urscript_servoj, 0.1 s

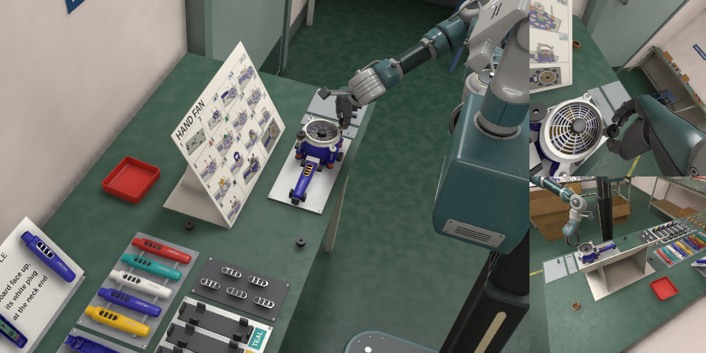R joints 82 86 -113 126 35 -83 117, 376 -408 861, -4 -3 -100, 46 -89 1, 28, tips 15 25 125, 24 68 125, 7 68 126, -10 41 65, -22 39 59. Torso joints 710. Base. Camera 184 906 1963, 21 -66 -72, -94 -35 5
servoj([1.4329, 1.4955, -1.9783, 2.1990, 0.6072, -1.4435, 2.0398])
rq_move(180)
set_thumb([0.015, 0.025, 0.125])
set_index([0.024, 0.068, 0.125])
set_middle([0.007, 0.068, 0.126])
set_ring([-0.010, 0.041, 0.065])
set_little([-0.022, 0.039, 0.059])
set_torso([0.710])
set_base([0.000, 0.000, 0.0000])

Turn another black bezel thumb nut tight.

servoj([1.3985, 1.6690, -1.9607, 2.2194, 0.5011, -1.0439, 1.5649])
set_index([0.023, 0.068, 0.125])
set_ring([-0.010, 0.040, 0.066])
set_little([-0.021, 0.039, 0.059])
